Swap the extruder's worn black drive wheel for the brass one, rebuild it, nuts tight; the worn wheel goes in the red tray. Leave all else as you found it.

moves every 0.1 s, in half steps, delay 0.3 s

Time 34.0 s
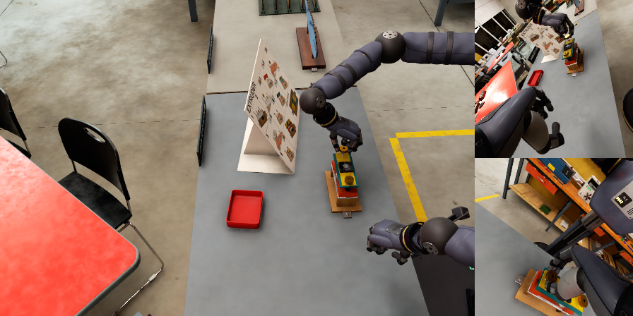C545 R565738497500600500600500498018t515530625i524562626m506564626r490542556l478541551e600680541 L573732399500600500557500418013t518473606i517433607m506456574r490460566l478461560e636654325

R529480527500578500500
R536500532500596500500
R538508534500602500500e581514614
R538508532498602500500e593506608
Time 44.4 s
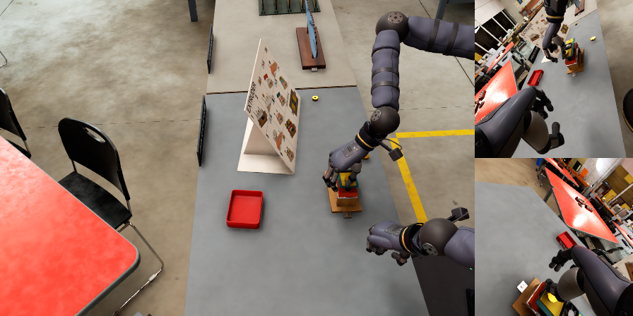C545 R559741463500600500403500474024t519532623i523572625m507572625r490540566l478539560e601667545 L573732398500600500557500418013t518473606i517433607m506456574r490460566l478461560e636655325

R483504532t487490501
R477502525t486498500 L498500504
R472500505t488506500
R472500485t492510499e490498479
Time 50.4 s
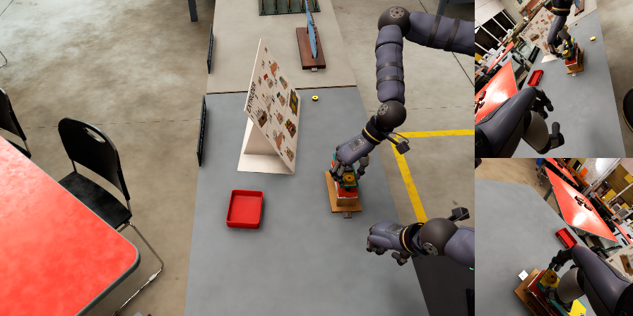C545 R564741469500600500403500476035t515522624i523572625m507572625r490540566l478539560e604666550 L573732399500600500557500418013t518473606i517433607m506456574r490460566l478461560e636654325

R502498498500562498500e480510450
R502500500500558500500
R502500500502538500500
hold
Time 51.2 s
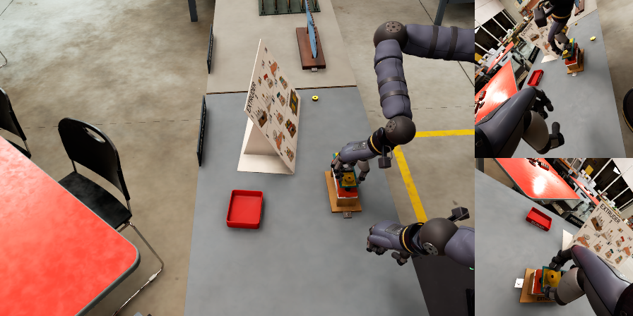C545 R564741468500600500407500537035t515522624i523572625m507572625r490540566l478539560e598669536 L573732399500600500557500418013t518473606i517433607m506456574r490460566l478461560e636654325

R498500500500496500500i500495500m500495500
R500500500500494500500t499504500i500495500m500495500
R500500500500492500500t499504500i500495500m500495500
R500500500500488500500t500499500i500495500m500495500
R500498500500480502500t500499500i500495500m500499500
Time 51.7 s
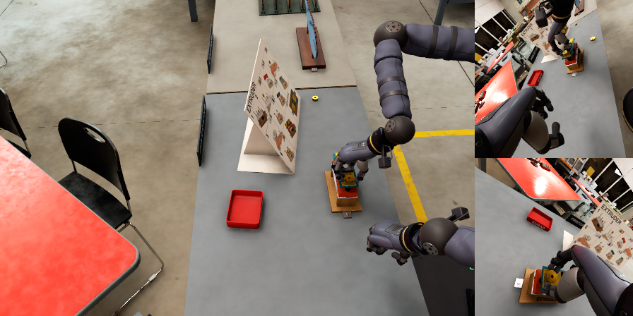C545 R564741468500600500406500535025t516526624i524566625m507567625r490540566l478539560e598669536 L573732399500600500557500418013t518473606i517433607m506456574r490460566l478461560e636654325

R500500502498466500500t501507498i499498499m499498499e512486531
R500500502498438500500t501516496i499496498m499496498r500500497l501501498
R502498502500414500500t502520494i499494497m499492496e527482563
R502498502500404500500t501518495i499493498r500500497l501501497
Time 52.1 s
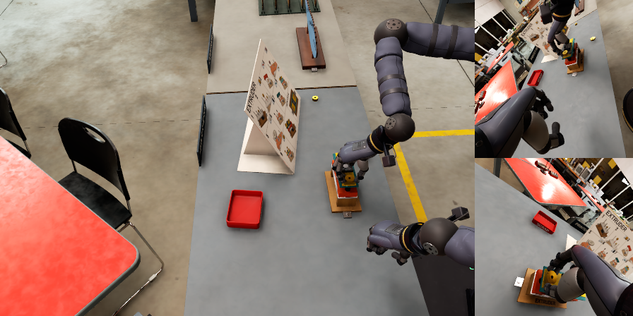C545 R564741468500600500403500523022t515525625i524562626m507563626r490540566l478539560e599669539 L573732399500600500557500418013t518473606i517433607m506456574r490460566l478461560e636654325

R500500502500402500500r500500497e530470553
R500502500498418500500i498492498r500500497l500500498
R498498500498436500500t501515496m500491497r500500497l500500498e511456505
R500498502500442500500r500500497l500500498
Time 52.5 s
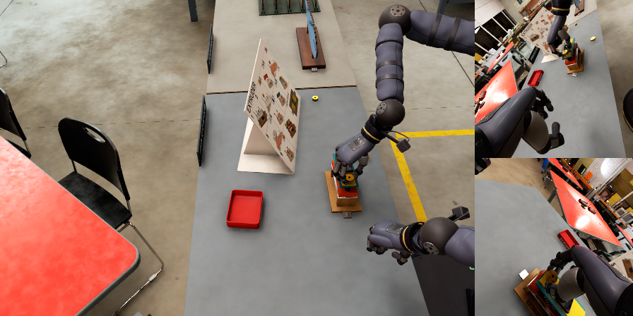C545 R564741468501600500408501461018t515530624i524563625m506563625r490540563l479540557e604665551 L573732399500600500557500418013t518473606i517433607m506456574r490460566l478461560e636654325

R500500502500446500500
R498500500498452500500t500515495r500501497l500501498e500508504
R496500500498454500500e503554524
R498500502500454500500e503584528
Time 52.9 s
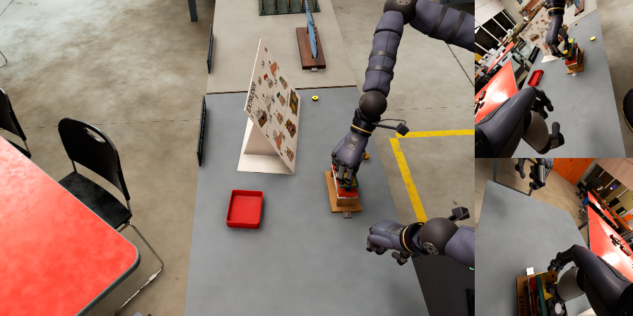C545 R564741468500600501439501421018t515530624i523563625m506563625r490540559l479540554e607656553 L573732399500600500557500418013t518473606i517433607m506456574r490460566l478461560e636654325

R498500502500450500500t500517495r500501499l500501498e502598520
R498500500500436500500e498612500
R498500502500422500500e494600481
R498500502500412500500t500516495r499501499
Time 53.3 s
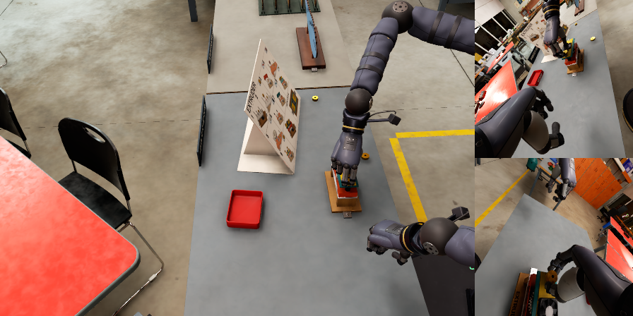C545 R564741468500600500469500405018t515529624i523562625m506563625r490541557l478541552e607664556 L573732399500600500557500418013t518473606i517433607m506456574r490460566l478461560e636654325

R498500500500404500500
R498500500502400500500
R498500500502400500500e463500404
R500500500502400500500
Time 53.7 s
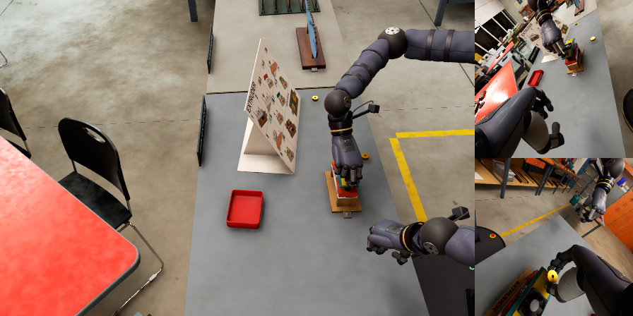C545 R564741469500600500528500404018t515530624i523562625m506563625r490542556l478542551e605684552 L573732399500600500557500418013t518473606i517433607m506456574r490460566l478461560e636654325

R500500500502398502500
R500500500502398502500e481484402
R500500500502400500500
R500496500502430500500
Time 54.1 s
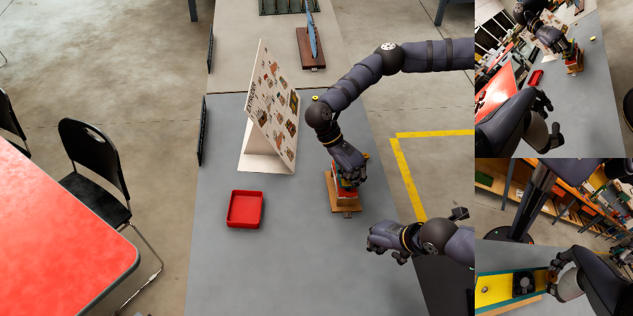C545 R564741469500600499586500449018t515529624i523562625m506563625r490542556l478542551e598685533 L573732399500600500557500418013t518473606i517433607m506456574r490460566l478461560e636654325

R500492500502470500500
R500490500
R500486500502498502500
R500482500e498482500
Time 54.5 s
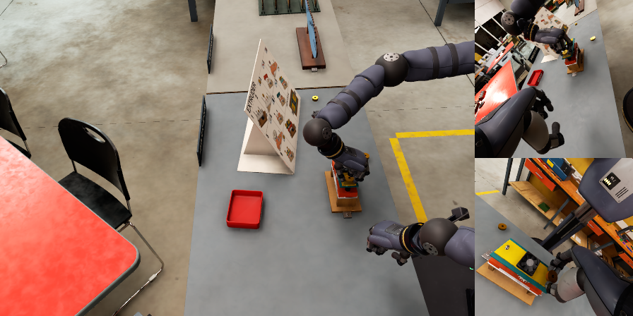C545 R564741468500600498600500505018t515529624i523562625m506563625r490542556l478542551e595683516 L573732399500600500557500418013t518473606i517433607m506456574r490460566l478461560e636654325

R502480502502500500500e496476500
R506472513502514500500e499478526
R512462531500536500500e504482568
R522470554500562500500e515490613
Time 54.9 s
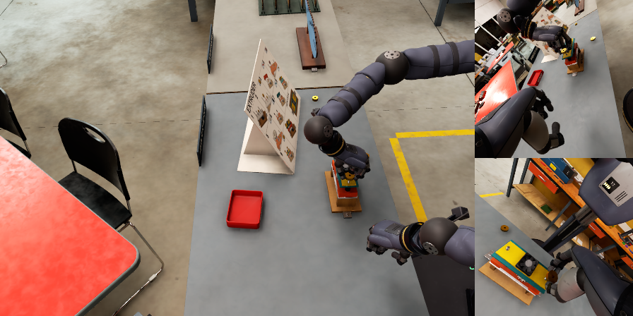C545 R564737468500600499600500507018t514529624i523562625m506563625r490542556l478542551e595681516 L573732399500600500557500418013t518473606i517433607m506456574r490460566l478461560e636654325

R531490575500586500500e535502651
R536502585500598500500e559520666
R538506586498602498500e581522664
R538508584498602498500e600512654
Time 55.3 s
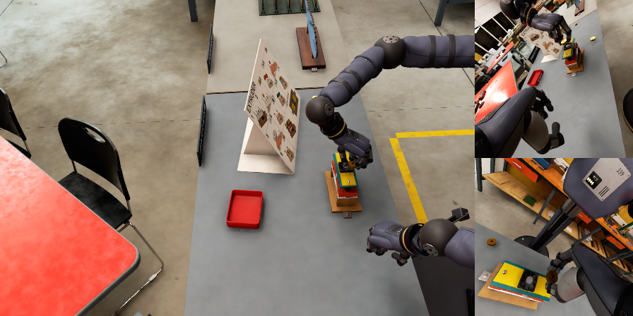C545 R567732476499600500596501473018t514529624i523562625m506563625r490542556l478542551e596677530 L573732398500600500557500418013t518473606i517433607m506456574r490460566l478461560e636654325

R538506582500602500500e612502636
R538510582500602500500e624496621
R536516585498600500500e630488602
R536530585498598498500
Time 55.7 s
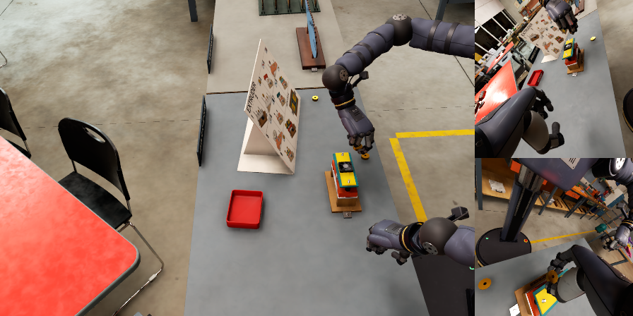C545 R575733495500600500551500414018t514529624i523562625m506563625r490542556l478542551e613680565 L573732399500600500557500418013t518473606i517433607m506456574r490460566l478461560e636654325

R535546581500598498500
R532562573500592500500
R528572567500582500500
R525578564500578500500
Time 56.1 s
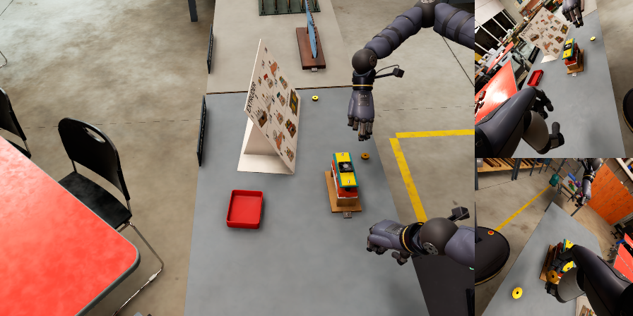C545 R583738513500600500478500403018t514529624i523562625m506563625r490542556l478542551e641678587 L573732399500600500557500418013t518473606i517433607m506456574r490460566l478461560e636655325

R525580560500574500500
R519574544500554500500
R509564523500528500500
R501550508502512500500
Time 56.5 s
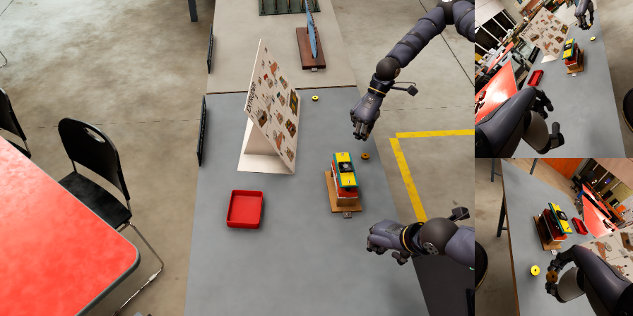C545 R589754528500600500425500434018t514529624i523562625m506563625r490542556l478542551e662681594 L573732399500600500557500418013t518473606i517433607m506456574r490460566l478461560e636655325

R500536502
R500520500
R500508500
hold
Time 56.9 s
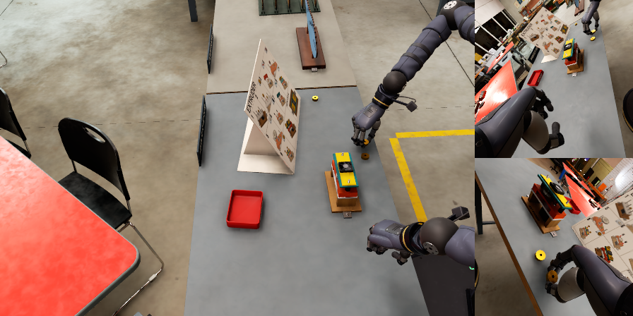C545 R591767532500600500413500450018t514529624i523562625m506563625r490542556l478542551e667686594 L573732399500600500557500418013t518473606i517433607m506456574r490460566l478461560e636655325

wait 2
Rt502515496m500491496r500501500
hold
R498498500
hold
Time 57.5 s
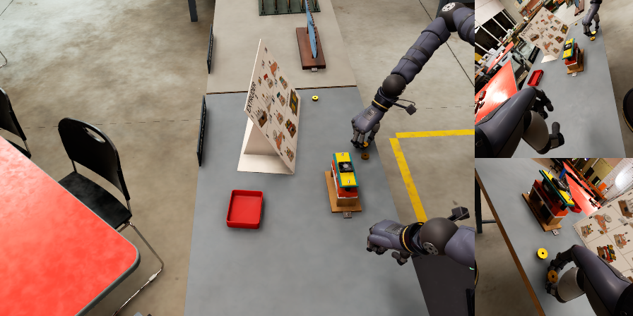C545 R591769533500600500413500450018t514529624i523562625m506563625r490542556l478542551e666687594 L573732399500600500557500418013t518473606i517433607m506456574r490460566l478461560e636655325

R500500498
hold
hold
Rt501510497i500495498m500494497
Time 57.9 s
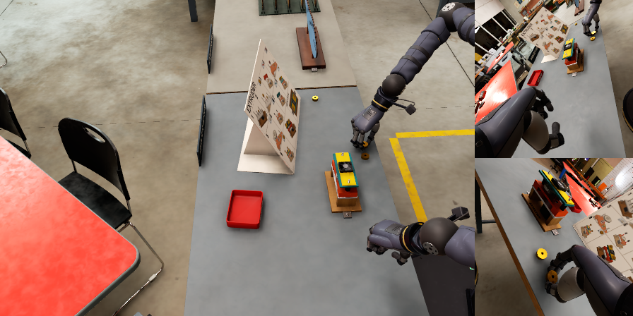C545 R591769533500600500413500450018t514529624i523562625m506563625r490543556l478542551e666687594 L573732399500600500557500418013t518473606i517433607m506456574r490460566l478461560e636655325

R500498500500498500500t500502500i500499500m500499500
Rt500499500i500501500m500501500
R500494502t500498500i499503500m500503500
R500486502500502500500t500497500i499504500m500504500
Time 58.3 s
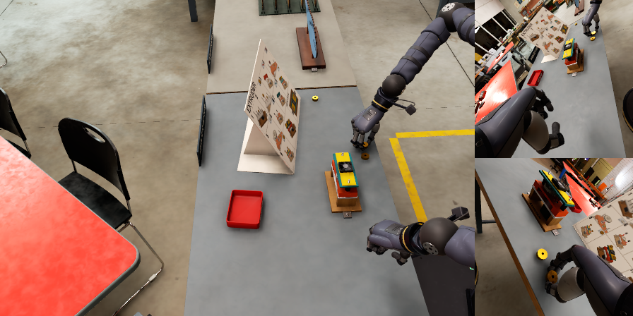C545 R591769532500600500413500450019t514528624i524561625m506563625r490543556l478542551e666688594 L573732399500600500557500418013t518473606i517433607m506456574r490460566l478461560e636655325

R500472498t500495500i500507500m500506500r500499501l500500501e502484502
R492448487500504500500t501488500i500514500m500513500r500498503l500498504e498476504
R485428474500508500500t501490500r500497504l500499503
R477420456500512500500i500508500r500499506l501498505
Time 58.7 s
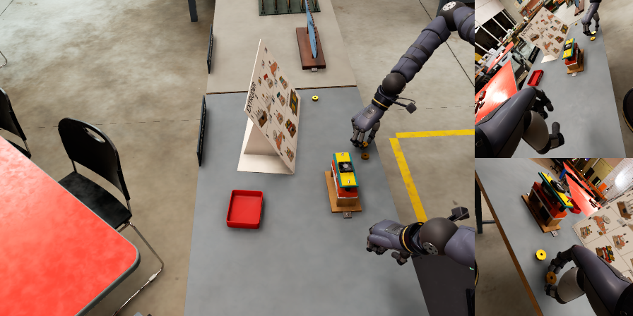C545 R591767532500600500413500450026t514525624i523565625m506567625r490543556l478542551e666687594 L573732399500600500557500418013t518473606i517433607m506456574r490460566l478461560e636655325

R469420441500516500500l501500503 L500500500
R462422434500520500500r500500503l500500503
R462426430500522500500r500500502l500500502
R459438422500522500500r500500502e397494463
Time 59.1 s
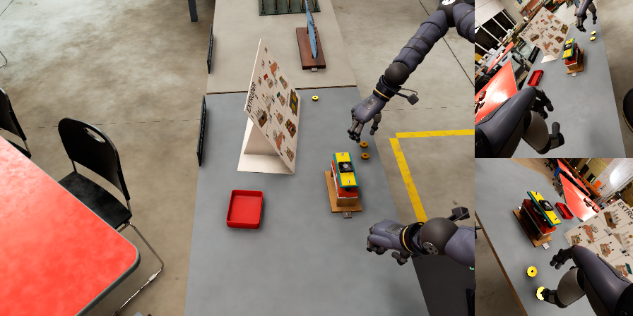C545 R587751525500600500410500457048t515515624i523578625m506579625r490540562l478540556e663683594 L573732399500600500557500418013t518473606i517433607m506456574r490460566l478461560e636654325

R454452415500524500500r500500502e383496447
R450468411500528500500r500500502l501500501e379502431
R449482407500528500500e384508419
R449492405500528500500e391508406
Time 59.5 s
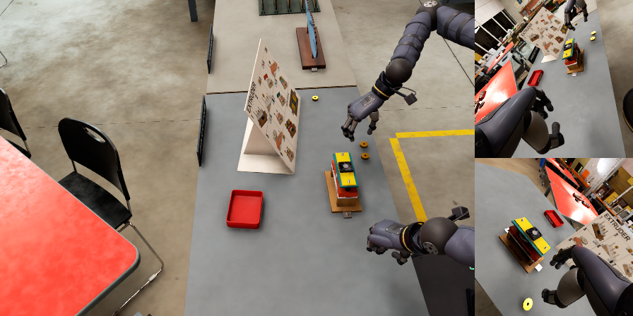C545 R579736509500600500404500472049t515514624i523578625m506579625r490541565l478540558e645682589 L573732399500600500557500418013t518473606i517433607m506456574r490460566l478461560e636654325

R451500409500526500500l500499501
R467524437500518502500
R484546470500508502500
R497548492
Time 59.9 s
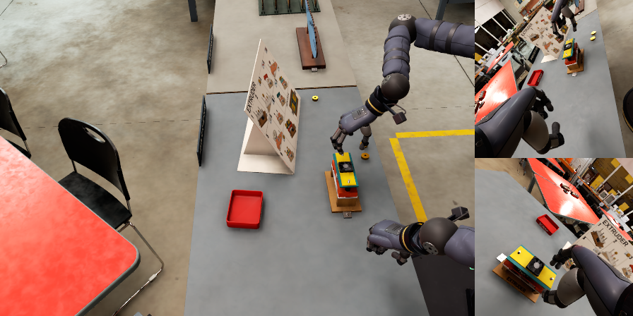C545 R567733489501600500400501493049t515514624i523578625m506579625r490540566l479540559e619683571 L573732399500600500557500418013t518473606i517433607m506456574r490460566l478461560e636654325

R502536502
R500518502
R500506500
R500500500500502500500
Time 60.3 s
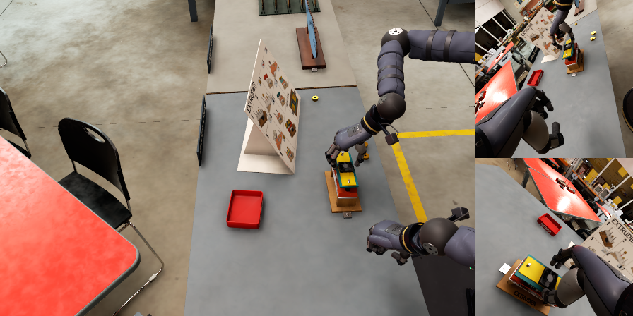C545 R564741482500600500400500499049t515514624i523578625m506579625r490540566l478539560e612689561 L573732399500600500557500418013t518473606i517433607m506456574r490460566l478461560e636654325

hold
hold
hold
hold
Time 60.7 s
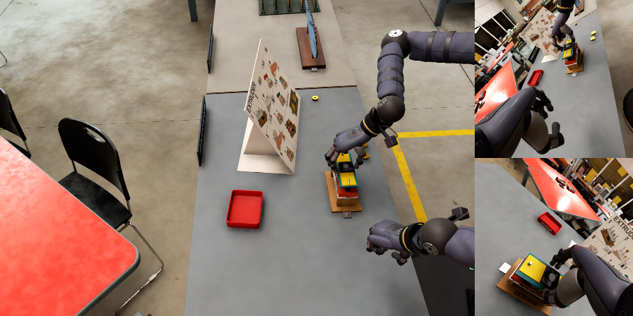C545 R564743482500600500400500500049t515514624i523578625m506579625r490540566l478539560e612691561 L573732399500600500557500418013t518473606i517433607m506456574r490460566l478461560e636654325

R502500500500498500500t500505500i500495500m500495500
hold
R502502500t500505500i500495500m500495500
Rt500504500i500495500m500495500
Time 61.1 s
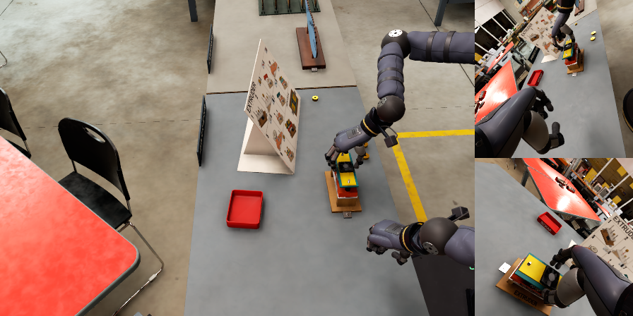C545 R564743483500600500400500500049t515515624i523578625m506579625r490540566l478539560e612691561 L573732399500600500557500418013t518473606i517433607m506456574r490460566l478461560e636654325

Rt500504500i500495500m500495500
Rt500499500i501500500m500495500
Rt500507499i500497499m500497499r500500499l501500499
R502494500t501515497i499493498m500495498r500500497l501500497
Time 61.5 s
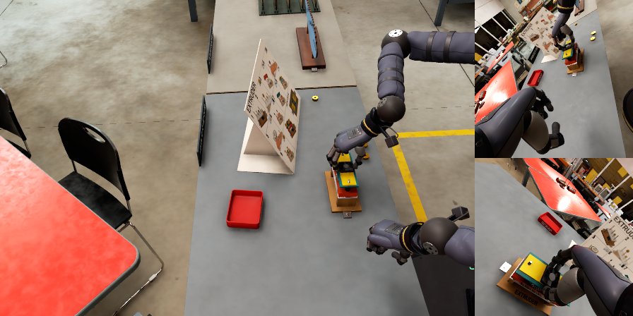C545 R564743482500600500400500499038t515519624i523572626m506572625r490540566l478539560e612691561 L573732399500600500557500418013t518473606i517433607m506456574r490460566l478461560e636654325

R502474500t502522495i499490498m499492497
R500452504t502520495m499491497r500500497l501500497e497468506
R500446522t501520495i499489498m499489497r500500497l501501497
R503454546
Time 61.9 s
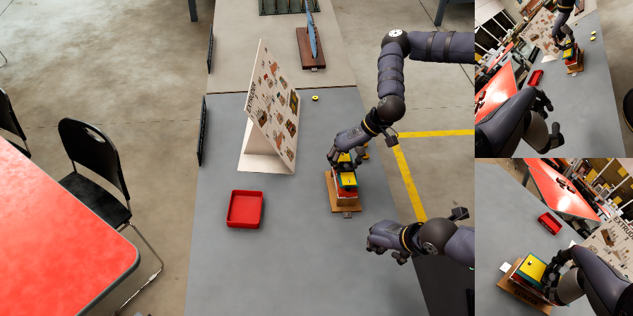C545 R564742482500600500400500499036t515521624i523572625m507572625r490540564l479539558e612691561 L573732399500600500557500418013t518473606i517433607m506456574r490460566l478461560e636654325

R505478576r500500497l500500498
R503498596l500500498
R504512604r500501497l500500498e574492568
R506516602
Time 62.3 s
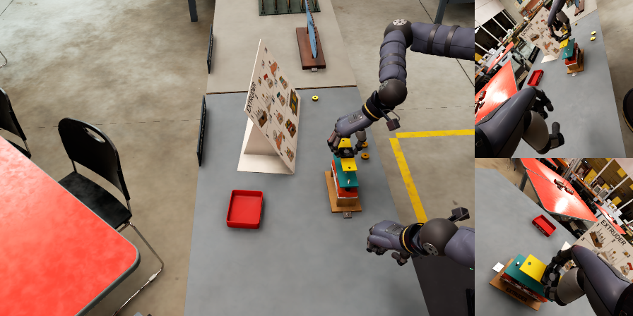C545 R565732489500600500400500499035t515522624i524571625m506571625r490540561l479540555e614684565 L573732398500600500557500418013t518473606i517433607m506456574r490460566l478461560e636654325

R505530596r500501498l500501498
R504548588
R502566574r500501498
R503580562500502500500
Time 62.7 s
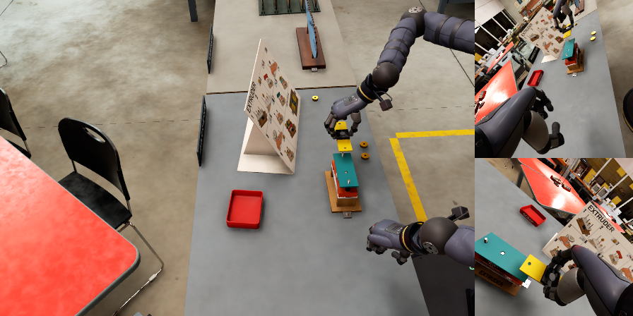C545 R565735512500600500400500499035t515521624i523571625m506571626r490541558l479540553e630683580 L573732399500600500557500418013t518473606i517433607m506456574r490460566l478461560e636654325

R502588554r499501499l500501500e533526510
R503588544e523522505
R501578528
R501564512
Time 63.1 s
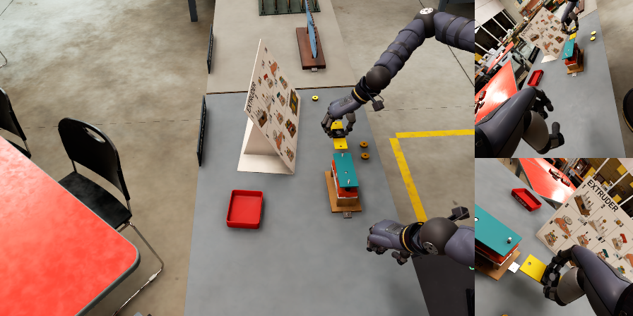C545 R566750527500600500400500500035t515521624i523571625m506571626r490542556l479541551e643687587 L573732399500600500557500418013t518473606i517433607m506456574r490460566l478461560e636654325

R500546502
R500530498
R500514500
R500504500
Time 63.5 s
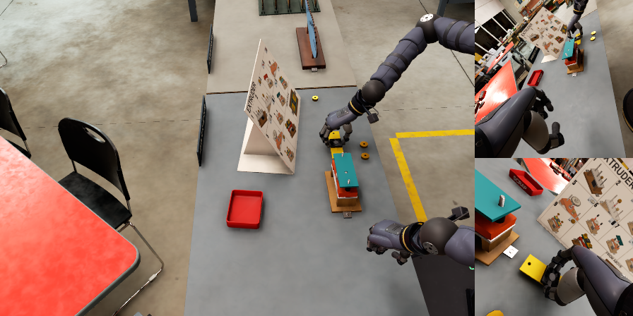C545 R566766533500600500400500500035t515521624i523571625m506571626r490542556l478541551e646693587 L573732399500600500557500418013t518473606i517433607m506456574r490460566l478461560e636654325

hold
hold
R500500500500498500500t501510498i499494499m500495498
Rt499500500i500499500m500499500
R500498500t500499500i500502500m500502500
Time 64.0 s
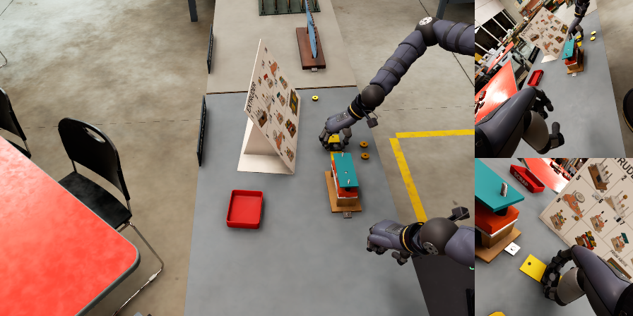C545 R566769532500600500400500500035t515521624i523571625m506571626r490542556l478541551e646695586 L573732399500600500557500418013t518473606i517433607m506456574r490460566l478461560e636654325

R500494500t500498500i500503500m500503500
R500486500t500497500i500504500m500504500
R500472498t500493500i500508500m500508500r500499502l500499501
R501448490t500489500i500512500m500512500r501497503l500499504
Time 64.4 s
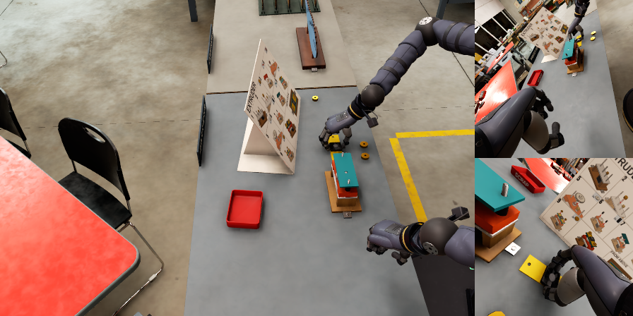C545 R566769532500600500400500499038t515519624i523572626m506572626r490542556l478541551e646695586 L573732399500600500557500418013t518473606i517433607m506456574r490460566l478461560e636654325

R499428476r500499506l500499503
R497418456t500495500i500505500r500499504l501499505e471470493
R497418438r500500503e458472487
R496422430r500500502l500500503e449476480
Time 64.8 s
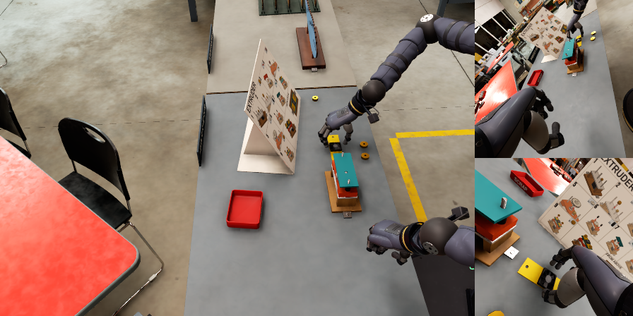C545 R566762532500600500400500499053t515513624i523581626m506581626r490541558l478541553e646693587 L573732399500600500557500418013t518473606i517433607m506456574r490460566l478461560e636654325

R496426426r500500502l500500502e443478472
R495436418r500500502e433482461
R496450408r500500502e426488450
R497470400r500500502l501500501e420494437
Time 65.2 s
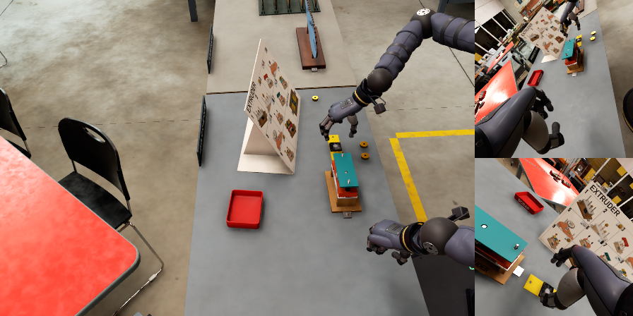C545 R566745519500600500400500499063t515508624i523586626m506586626r490540563l478540557e639687585 L573732399500600500557500418013t518473606i517433607m506456574r490460566l478461560e636654325

R494484398
R495504404
R495522416
R498542450
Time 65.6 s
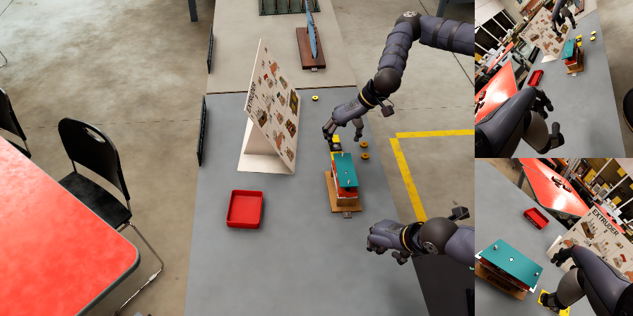C545 R565734500500600500400500499063t515508624i523586626m506586626r490540565l478540559e623684574 L573732399500600500557500418013t518473606i517433607m506456574r490460566l478461560e636654325

R500552484
R500548500e504520498
R500536504
R502520502
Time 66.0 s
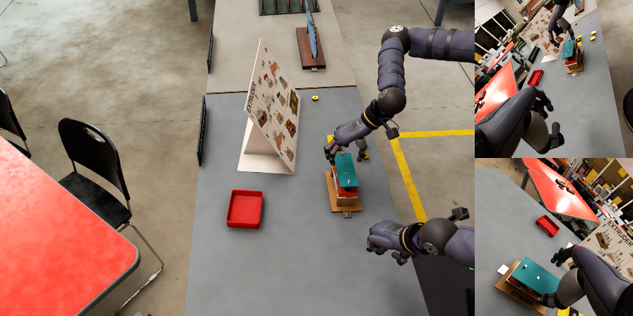C545 R564738482500600500400500499063t515508624i523586626m506586626r490540566l479540559e612688561 L573732398500600500557500418013t518473606i517433607m506456574r490460566l478461560e636654325

hold
hold
hold
R498498502t500504500i500497500m500496500
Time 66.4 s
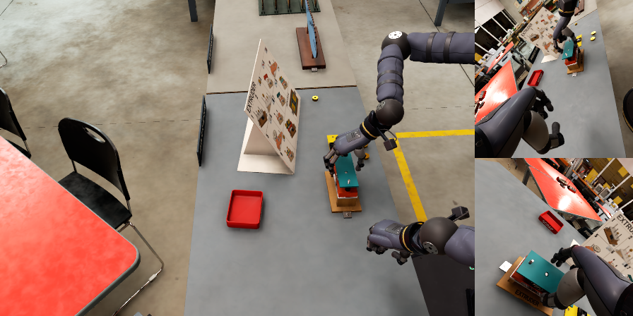C545 R564746483500600500400500499063t515508624i523586626m506586626r490540566l479540559e613692561 L573732399500600500557500418013t518473606i517433607m506456574r490460566l478461560e636654325

Rt500505500i500496500m500495500
Ri500496500m500495500
Rt500504500i500495500m500495500
Rt500499500i500496500m500495500
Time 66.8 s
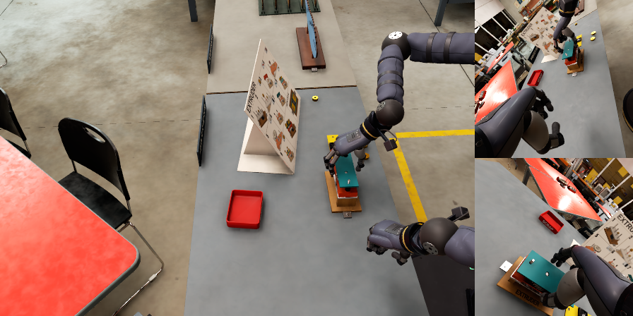C545 R564746483500600500400500499062t515508624i523585626m506585626r490540566l479540559e613692561 L573732399500600500557500418013t518473606i517433607m506456574r490460566l478461560e636654325

Ri500495500m500495500
Ri500495500m500499500
R500496500i500494500
R502484500t501505500i500498500m500497499
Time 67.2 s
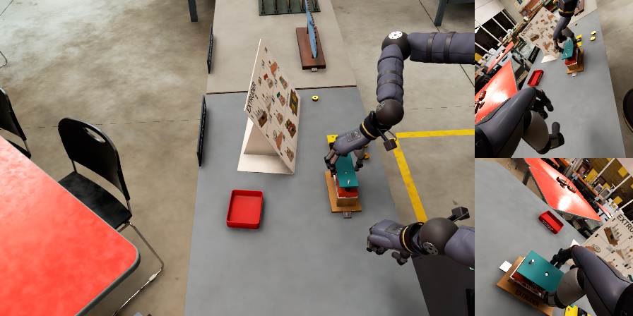C545 R564746483500600500400500499053t515512624i523579626m506579626r490540566l479540559e613692561 L573732399500600500557500418013t518473606i517433607m506456574r490460566l478461560e636654325

R502470500t501514499i500495499m500493498r500501498l500500498 L500500504
R502458500t501521497i499491498m500490497r500500497 L500502520500496500500
R502452504t501518497i499491498m500491498r500500497l501500497 L499506540500490500500
R500452520t501515497i499490498m500490498r500500497 L493508563500482500500
